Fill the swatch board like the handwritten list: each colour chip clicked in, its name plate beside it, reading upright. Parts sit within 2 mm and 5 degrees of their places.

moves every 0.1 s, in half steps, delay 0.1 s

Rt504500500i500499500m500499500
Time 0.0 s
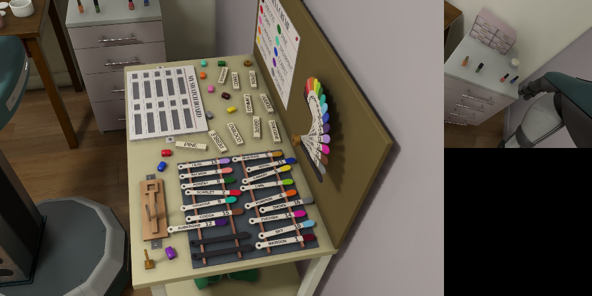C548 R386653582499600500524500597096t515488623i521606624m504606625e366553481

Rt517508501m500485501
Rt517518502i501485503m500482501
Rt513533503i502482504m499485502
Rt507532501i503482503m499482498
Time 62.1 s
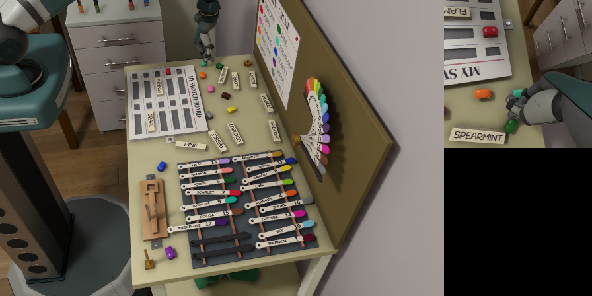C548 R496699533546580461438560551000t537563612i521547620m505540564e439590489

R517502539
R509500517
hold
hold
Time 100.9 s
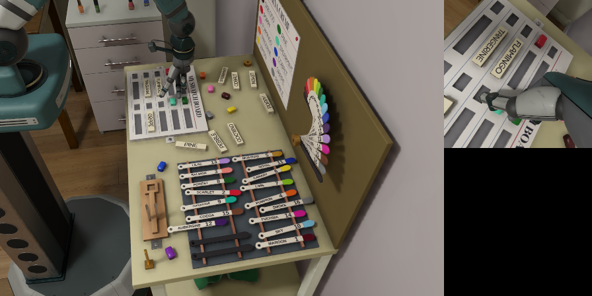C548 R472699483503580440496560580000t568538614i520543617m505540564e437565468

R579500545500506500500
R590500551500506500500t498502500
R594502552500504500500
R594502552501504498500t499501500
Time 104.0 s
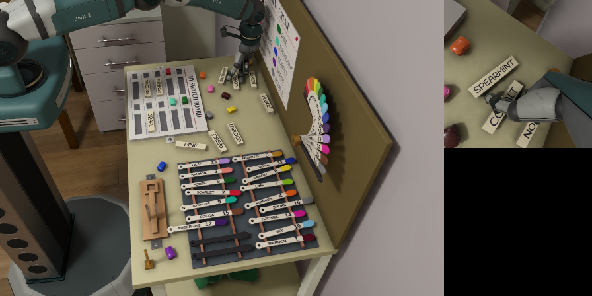C548 R520706510497580440504560580000t564541614i520545619m505540564e454612476

hold
hold
Rt491510500
hold
Rt491509500
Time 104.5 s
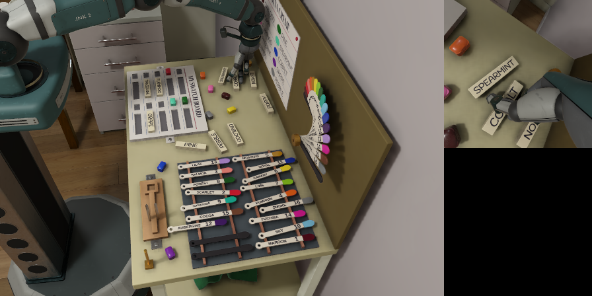C548 R520706510497580440504560580000t559545615i520545619m505540564e454612476

Rt492507500
Rt492505500
Rt493505500i501501500
Rt493505500
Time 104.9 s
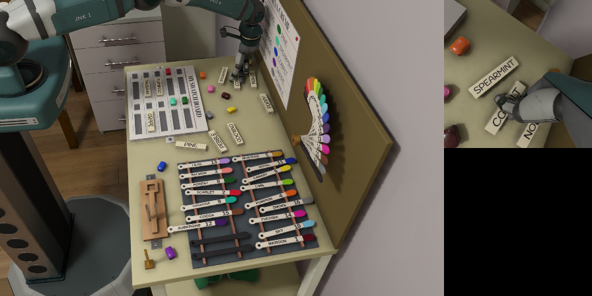C548 R520706510497580440504560580000t552551615i520545620m505540564e454612476

Rt493505500
Rt493504501
Rt494503501
Rt495501501
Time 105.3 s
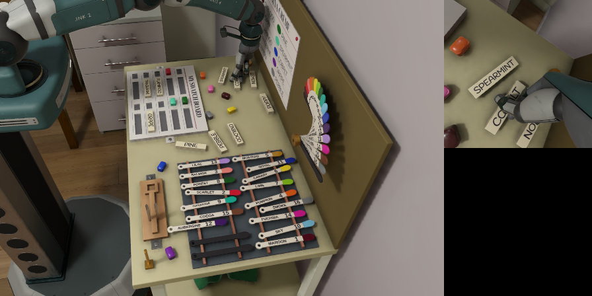C548 R520706510497580440504560580000t552551615i521546619m505540564e454612476

hold
R500500500
R500492500
R498480499
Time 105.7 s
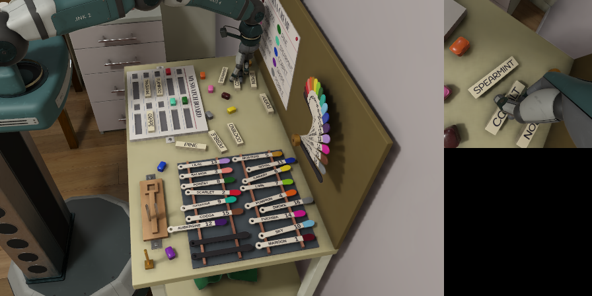C548 R520706510497580440504560580000t552550615i521546619m505540564e454612476

R498466496500502500500
R497458495500508500500
R490464487500518500500
R483474479500528500500
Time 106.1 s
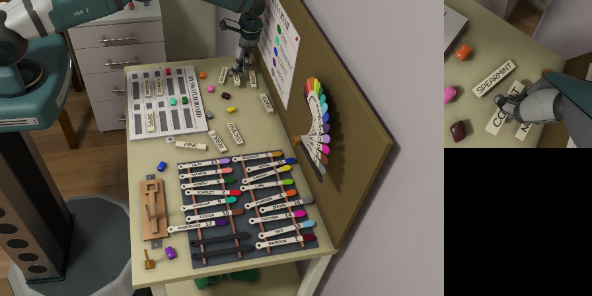C548 R519698508493580440509560579000t552550615i521546619m505540564e453603475

R474486469500538500500
R465494460500550500500
R457498451500562500500
R451500446500572500500
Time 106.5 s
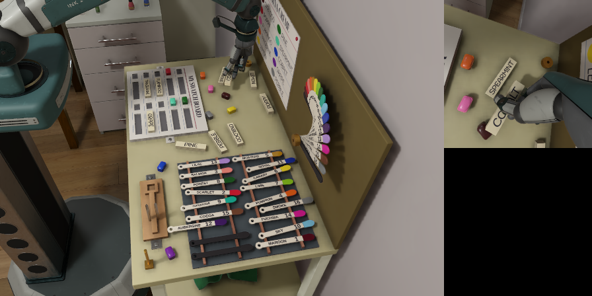C548 R512697502476580445532560573000t552550615i521546619m505540564e452594472

R443500443499576502500
R440498440499578502500
R439498442500580500500
R438500443500580500500
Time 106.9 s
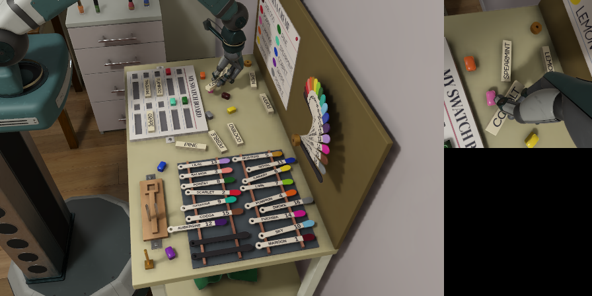C548 R499697491450580466566560545000t552550615i521546619m505540564e449580465

R435500446500580500500
R434500448499580502500
R433500450499580502500
R434500451499580502500
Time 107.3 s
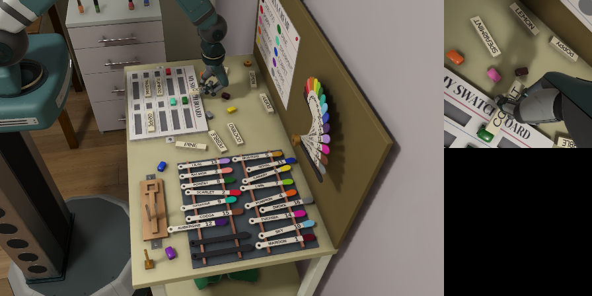C548 R483697479440580504580560495000t552550615i521546619m505540564e443566457

R435498454500578500500
R433498455500578500500
R434500458499580502500
R434500461499580502500
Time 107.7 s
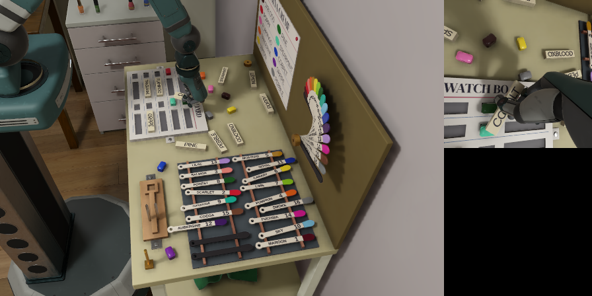C548 R470697471452580536564560452000t552550615i521546619m505540564e437558451

R437500463500578500500
R440500466500574500500
R450500470499566502500
R459500475499558502500
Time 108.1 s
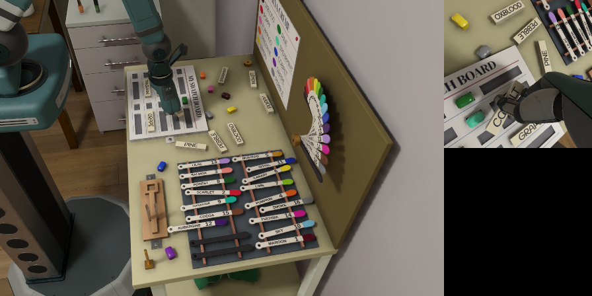C548 R459696465474580554535560428000t552550615i521546619m505540564e434554448

R468500482500546500500
R476502486500534500500
R485510490499520502500
R491518495499510502500
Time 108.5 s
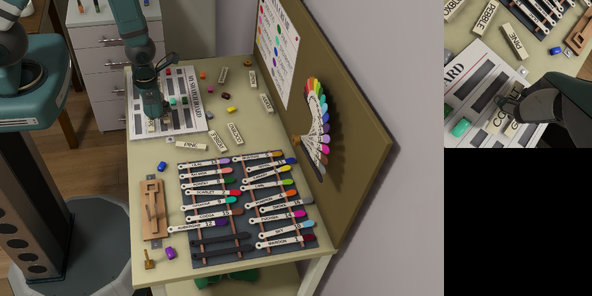C548 R454697462493580560510560421000t552550615i521546619m505540564e432552447

R497522498500504500500
R500522500
hold
R500504500
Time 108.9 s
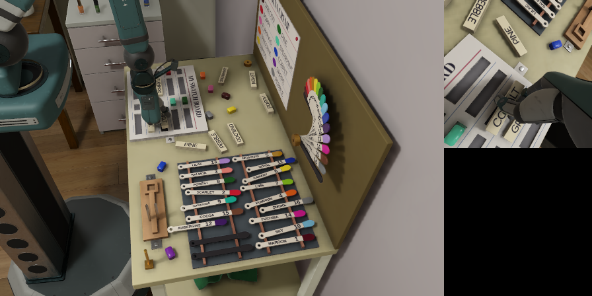C548 R453701461494580560508560421000t552550615i521546619m505540564e435555448

hold
hold
R497506500500508500500
R496510499500514500500
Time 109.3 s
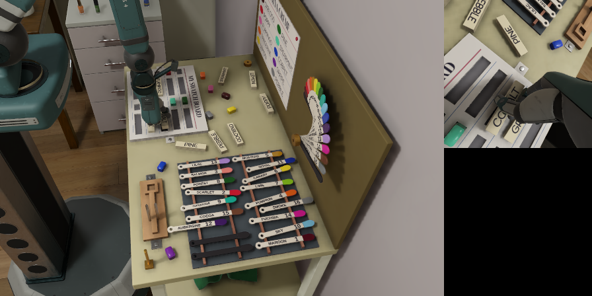C548 R453701461494580560508560421000t552550615i521546619m505540564e435555448

R497510500500510500500
R500508500500504500500
R500508500
R500506500
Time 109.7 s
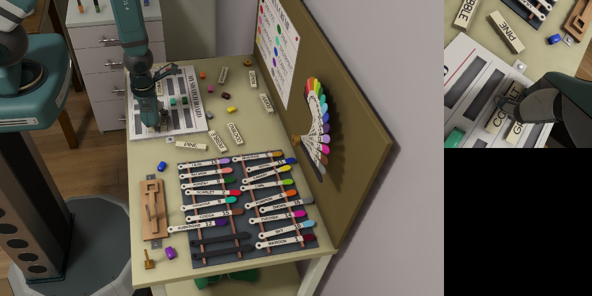C548 R453704461498580560503560420000t552550616i521545619m505540564e437557449

R502504501
R503504502
hold
R502502504
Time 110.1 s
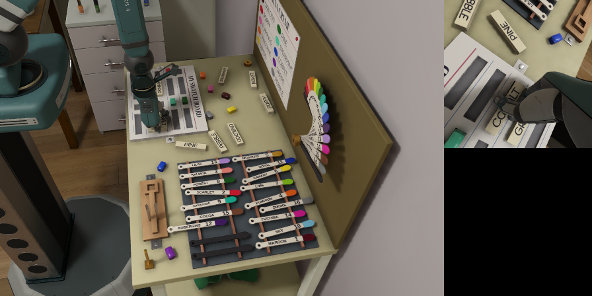C548 R453704462498580560503560420000t552550616i521545619m505540564e438558450

R500500500
Rt494503501
R498500499t494502501
Rm501500500
hold
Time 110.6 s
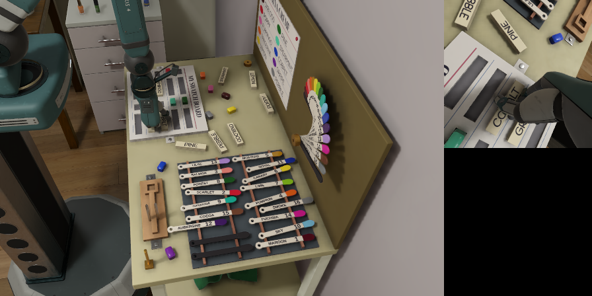C548 R453704462498580560503560420000t552550616i521545619m505540564e438558450

Rt494501501
Rt503490503
Rt504489503m499500500
Rt502489504
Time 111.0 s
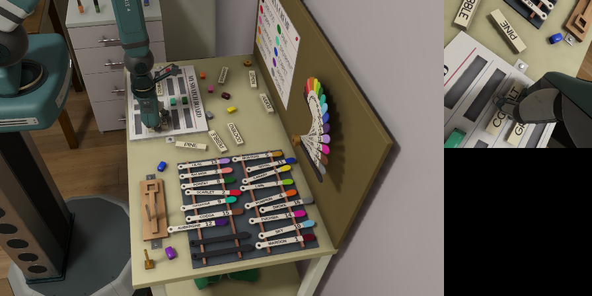C548 R453704462498580560503560420000t554546617i521545619m506540564e438558450

Rt503488502i500501500
Rt506489500i499500500
Rt507493499i500500501
Rt507498498i501500500
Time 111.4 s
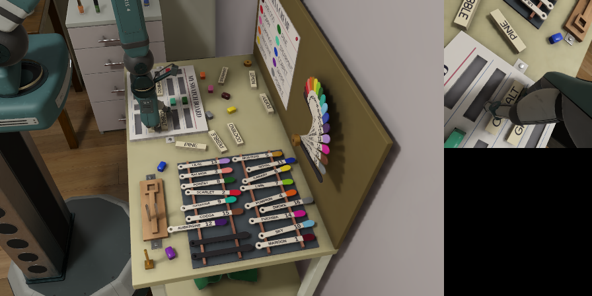C548 R453704462498580560503560420000t559532619i520545619m505540564e438558450

Rt508500496
Rt508501496
Rt508501496i500501500
Rt507501496
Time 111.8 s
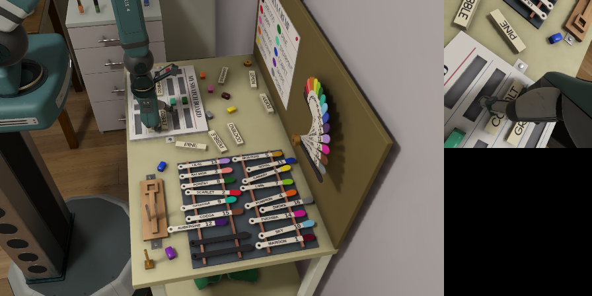C548 R453704462498580560503560420000t570531614i521544618m505540564e438558450

Rt505501497
Rt503500498
hold
R498498499
R497496498
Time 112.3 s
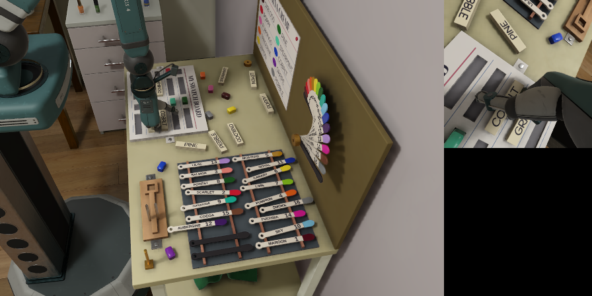C548 R453704462498580560503560420000t575532611i521545618m505540564e438558450

R497488500
R500482500t499501500
R508478496500496500500t494505502
R520478488500490500500t491507503
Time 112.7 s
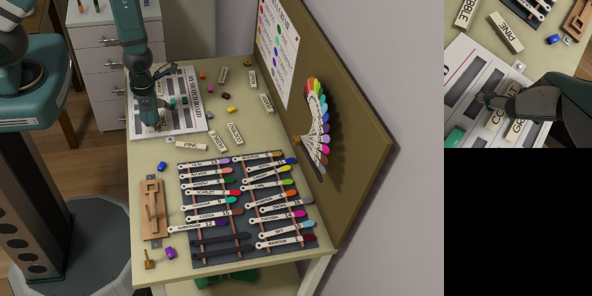C548 R453702461498580560503560420000t575533611i521545619m505540564e435555448

R545486475500480500500t491507502
R568494462500472500500t494506501
R583500453500468500500t496504500
R590500451500470500500
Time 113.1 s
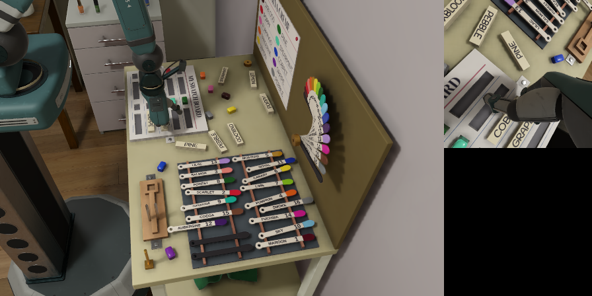C548 R463699455488580559516560422000t565541614i521545619m505540564e437556441

R591500452500478500500t499501500
R592500455500488500500
R587500457
R581502459
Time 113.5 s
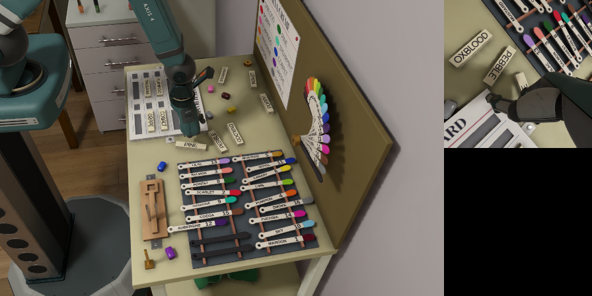C548 R482699445479580557526560425000t563542614i521545619m505540564e444561434

R562502470
R540502481
R519502492
hold
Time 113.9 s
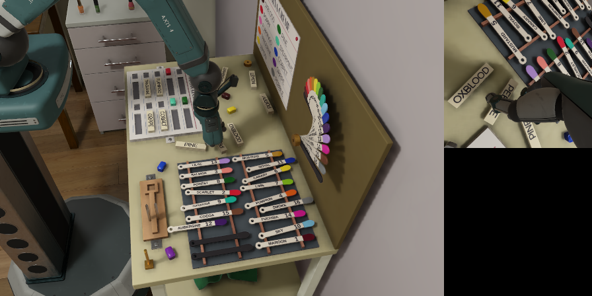C548 R493699440479580557526560425000t563542614i521545619m505540564e447565431

hold
hold
R500506500500498500500
R498514499500496500500
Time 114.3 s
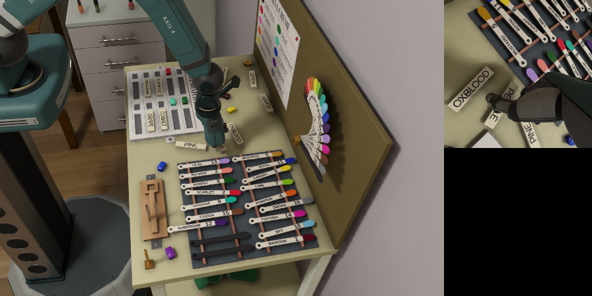C548 R494700439480580557526560425000t563542614i521545619m505540564e447565431

R498524499
R499528502
R499524502
R500516500
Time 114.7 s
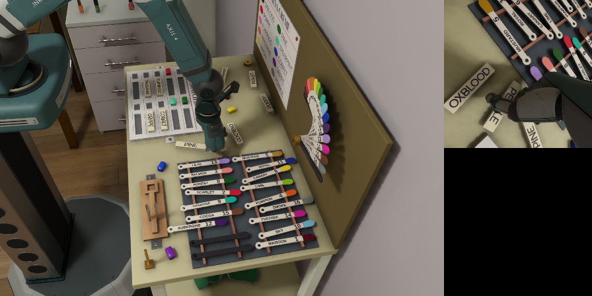C548 R494705439479580556527560425000t563542614i521545619m505540564e449568431

hold
R500502500
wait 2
Rt491509500
hold
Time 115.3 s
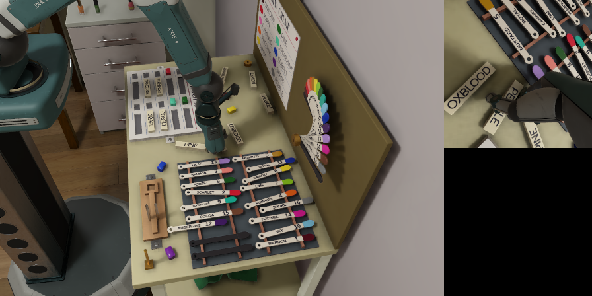C548 R494706439479580556527560425000t563542614i521545619m505540564e450570431

Rt491509500
Rt492507500
Rt492508499
Rt492508499
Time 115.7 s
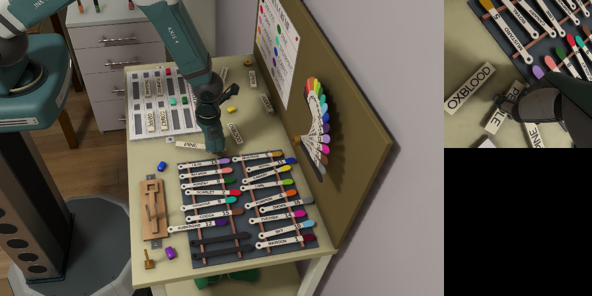C548 R494706439479580556528560425000t554551615i521546619m505540564e450570431

Rt493508499
hold
Rt495506499
Rt495503500
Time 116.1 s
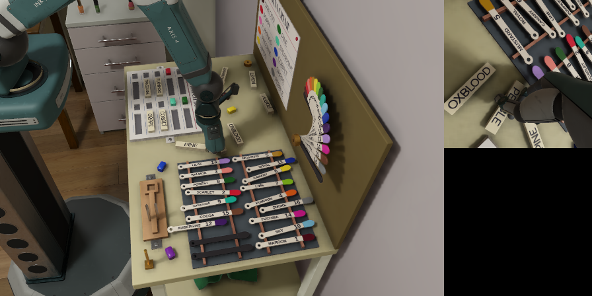C548 R494706439479580556528560425000t552552615i521546619m505540564e450569431

R498504499500500500500
hold
R500502500
R500500500
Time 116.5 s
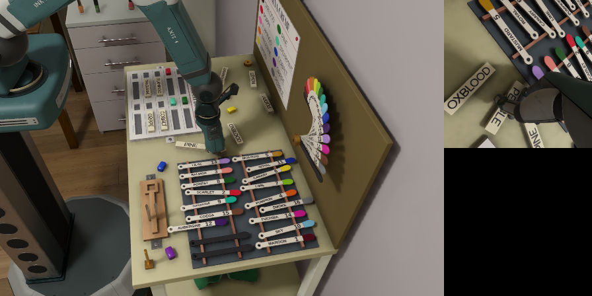C548 R494706439479580556528560425000t553551615i521546619m505540564e450569431

R500492500
R497482500
R497468500500496500500
R494460501500490500500
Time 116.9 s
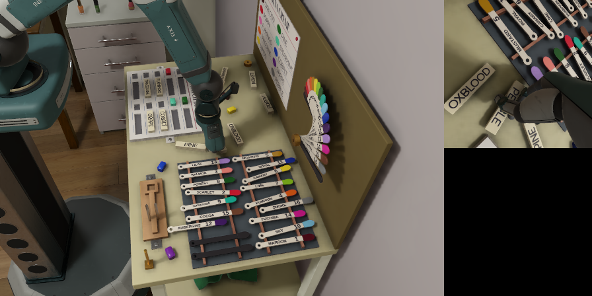C548 R493703439479580556528560425000t552551615i521545619m505540564e448567431

R489464501500482500500
R483474502500470500500
R475486503499456502500
R468496505500444503500
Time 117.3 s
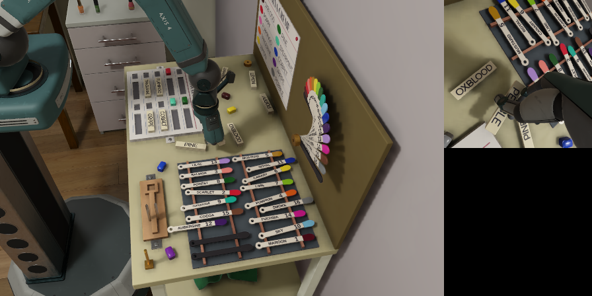C548 R491697439472580553538560429000t552551615i521545619m505540564e445563431

R463500509500432500500
R459500511500424500500
R456498514500420500500
R455500515500418500500
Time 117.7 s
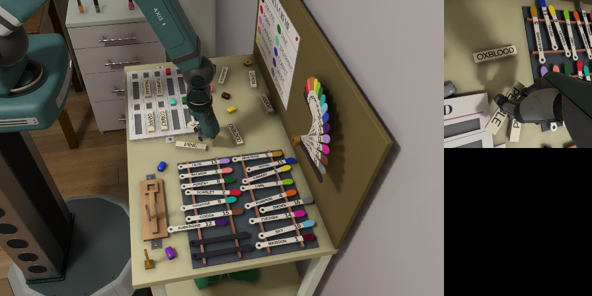C548 R483697440451580534566560454000t552551615i521545619m505540564e443561433

R456500517500418500500
R458500518500418500500
R455500521500418500500
R454500522500418500500
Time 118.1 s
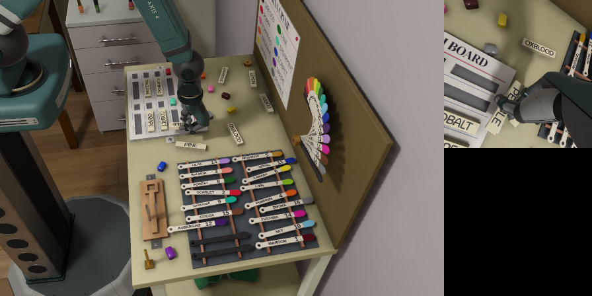C548 R473697443440580500580560500000t552551615i521545619m505540564e441559436

R455498525500418500500
R453500527500418503500
R451500530500418503500
R451500530500420500500
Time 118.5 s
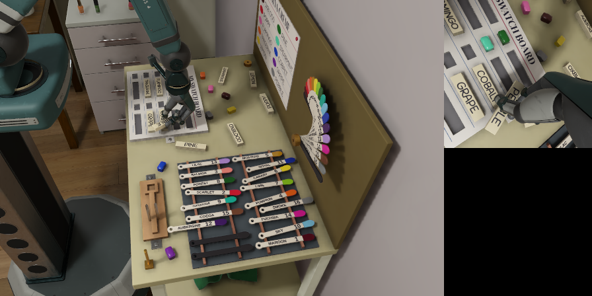C548 R462697447453580462562560550000t552551615i521545619m505540564e437556444

R448500530500420500500
R446500529500422500500
R451500527500428500500
R457500525500438500500
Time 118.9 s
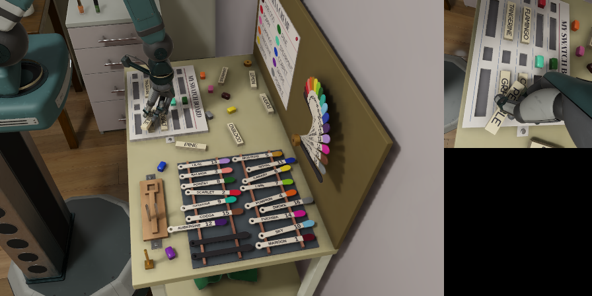C548 R453697453482580443525560576000t552551615i521545619m505540564e432553451

R464500520499450502500
R472502516499462502500
R483510509500476500500
R491518505500488500500
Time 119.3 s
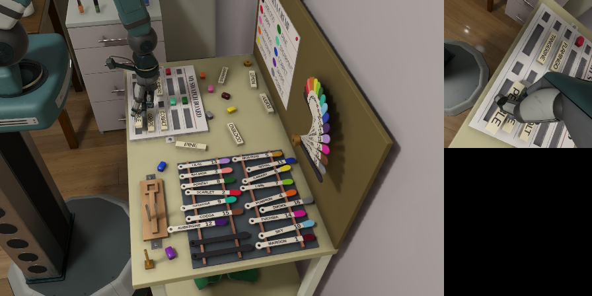C548 R447697457500580440499560580000t552551615i521545619m505540564e429553455

R497522500
R500520500
R498512499
hold
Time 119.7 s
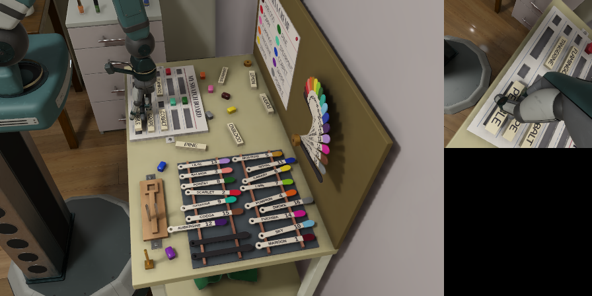C548 R446701457503580440495560580000t552551615i521545619m505540564e432556458

hold
hold
R501506498
R501510498500502500500
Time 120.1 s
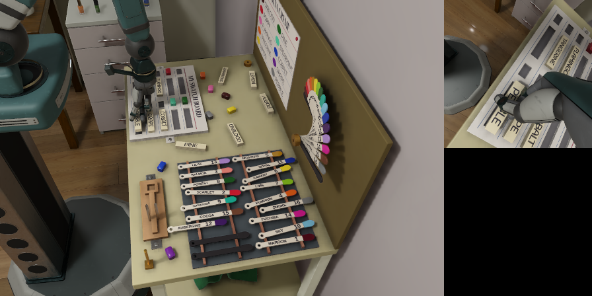C548 R446702457503580440495560580000t552551615i521545619m505540564e433556458

R501510498
R500508500
R500508500
R498508499
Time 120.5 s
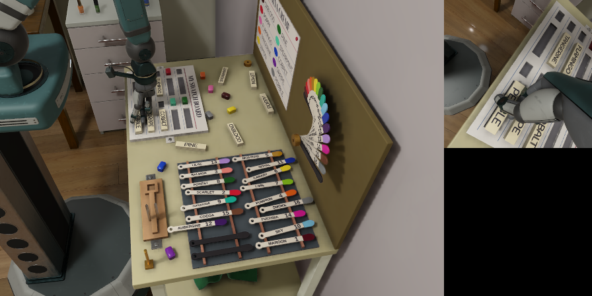C548 R446704457503580440496560580000t552551615i521544618m505540564e434558458

hold
R500502497
R498502496
hold
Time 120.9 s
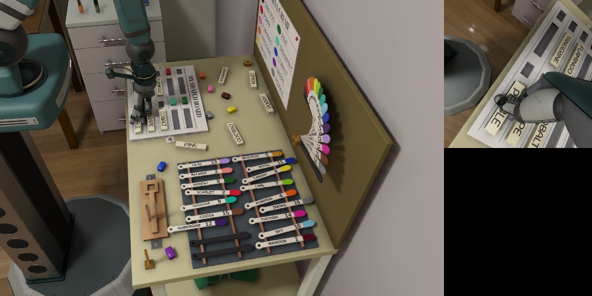C548 R445704457503580440496560580000t552551615i521543617m505540564e435558459

hold
R501502498
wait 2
Rt505489502i500501500
Rt503489503i500501500
Rt502489504i500499500
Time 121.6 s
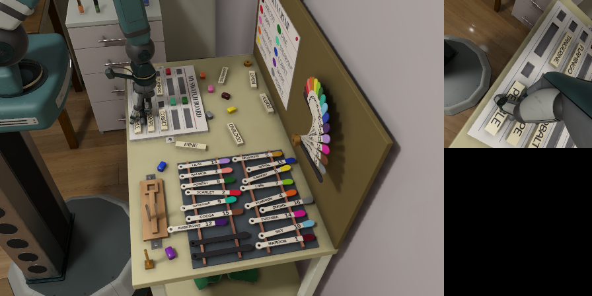C548 R445704457503580440496560580000t554547616i521544617m505540564e435558459

R500500500t503489503i500499500
Rt505489501m501500500
Rt506492499
Rt506496498
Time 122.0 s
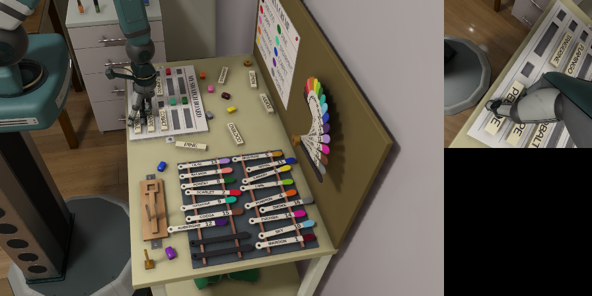C548 R445704457503580440496560580000t558534619i521543617m505540564e435558459

Rt506499498
Rt506501497m499500500
Rt507501497
Rt506501496
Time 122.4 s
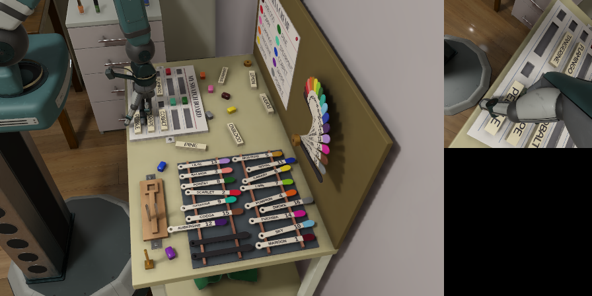C548 R445704457503580440496560580000t567531616i521543617m505540564e435558459

Rt506501497
Rt505500497
R503498500
R504494501
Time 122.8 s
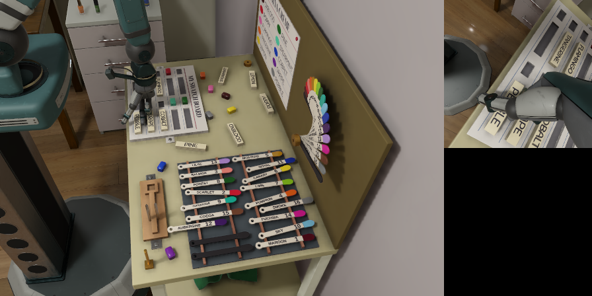C548 R445704457503580440496560580000t574532613i521543617m505540564e435558459

R503488500
R501482498500502500500t497503501
R505478491500508500500t492507502
R514478483500518500500t491508503
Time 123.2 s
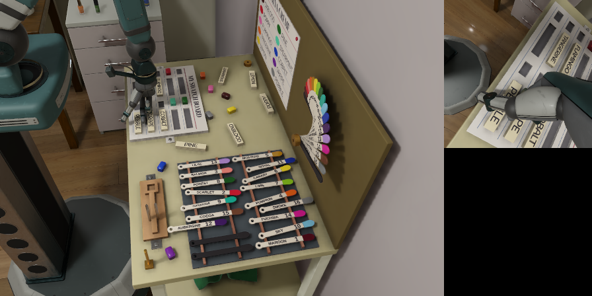C548 R446702457503580440496560580000t574532612i521543617m505540564e433556458

R528486461500532500500t493507502
R543496439500546500500t495505501
R551500426500552500500
R553500420500550500500
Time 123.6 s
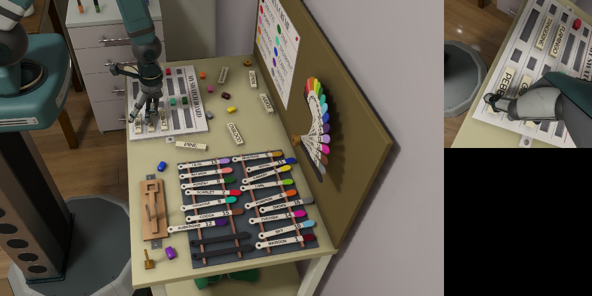C548 R451699449489580441514560579000t565541615i521543617m505540564e434555450

R555500421500536500500
R555500424500522500500
R554500428
R551500436
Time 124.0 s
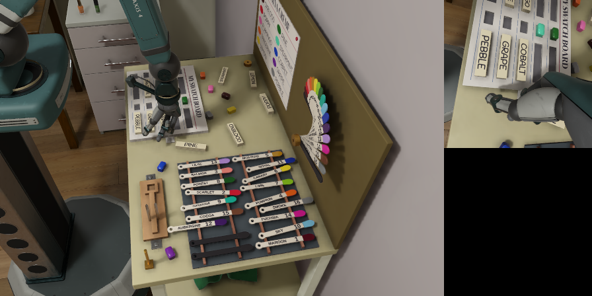C548 R463699431473580446536560571000t563542615i521543617m505540564e440558434

R538502451
R526504470
R511502486
hold
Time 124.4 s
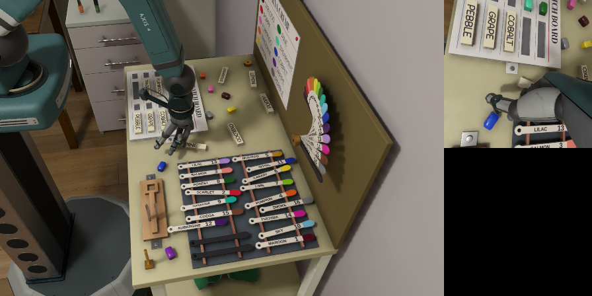C548 R470700421473580446535560571000t563542615i521543617m505540564e442560429

R500500500
hold
Ri500502502
hold
hold
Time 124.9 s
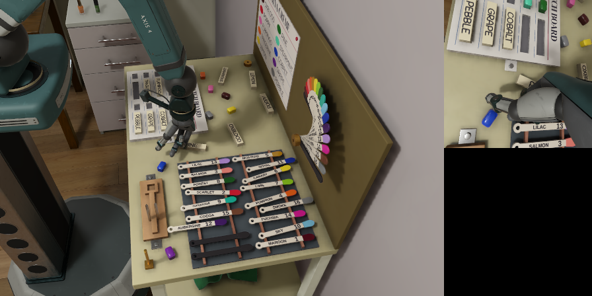C548 R471700421473580446535560572000t563542615i521545619m505540564e442560429

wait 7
R494502488500502500500t501497500
R487504474500504500500
R484506469500504500500
R485508470500504500500
